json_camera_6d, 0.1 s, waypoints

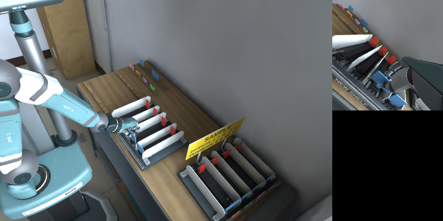R -162 110 1047, 6 64 76, 79 -50 36, 0, tips 15 41 124, 23 54 125, 7 53 124. Base. Camera 948, 7 -70 -72
{"arm": {"position": [-0.162, 0.110, 1.047], "rotation": [-0.613, -0.578, 0.539, 0.788, -0.501, 0.359], "gripper": 0.000, "thumb": [0.015, 0.041, 0.124], "index": [0.023, 0.054, 0.125], "middle": [0.007, 0.053, 0.124]}, "base": [0.000, 0.000, 0.000]}

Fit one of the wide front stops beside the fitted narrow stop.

{"arm": {"position": [-0.162, 0.115, 1.053], "rotation": [-0.614, -0.579, 0.536, 0.787, -0.500, 0.361], "gripper": 0.000, "thumb": [0.017, 0.056, 0.118], "index": [0.022, 0.047, 0.122], "middle": [0.006, 0.046, 0.120]}, "base": [0.001, 0.000, 0.000]}
